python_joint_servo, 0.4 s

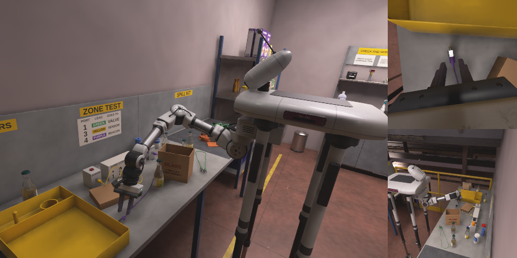R joints -5 111 -112 99 -72 49 173, 567 467 907, -2 30 -95, 97 24 5, 30. Torso joints 659. Base. Camera -13 1025 1562, 43 -85 -32, -88 -48 9
arm.servo_j([-0.094, 1.933, -1.952, 1.732, -1.260, 0.855, 3.011])
arm.gripper.move(0.030)
torso.move(0.659)
base.move(0.000, 0.000, 0.000)

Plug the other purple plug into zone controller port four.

arm.servo_j([-0.248, 2.065, -2.220, 1.711, -1.069, 0.631, 3.002])
arm.gripper.move(0.023)
